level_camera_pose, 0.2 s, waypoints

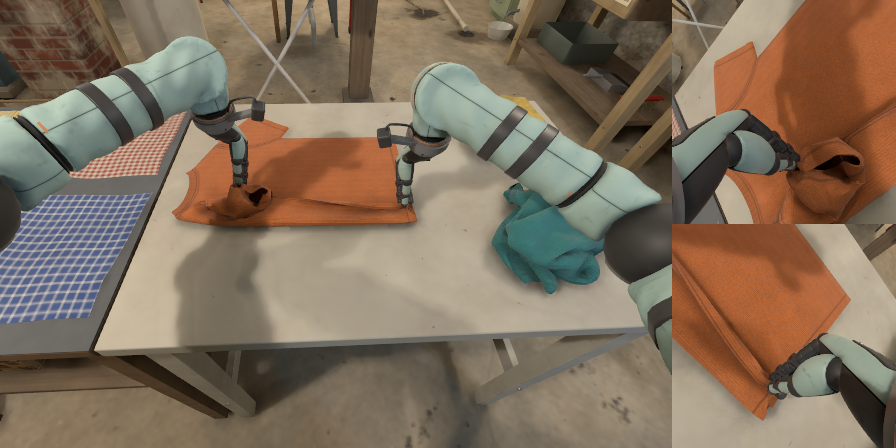R 131 411 389, 3 88 -47, -5 47 88, 0, tips 14 36 105, 19 46 107, 4 33 101. L -170 399 424, 3 88 -47, 5 -47 -88, 0, tips 11 -38 104, 18 -39 105, 3 -42 106. Base. Head -3 35. Camera 440, 1 78 63, 100 -1 0
R533603347503588453495547588000t500500500i500500500m500500500 L457600356503588453505453412000t500500500i500500500m500500500 B500500500 E500500

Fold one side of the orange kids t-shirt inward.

R533603348503590456495544590000t505541474i496469482m500495496 L457600358502590456505456410000t508462475i496524485m502515490
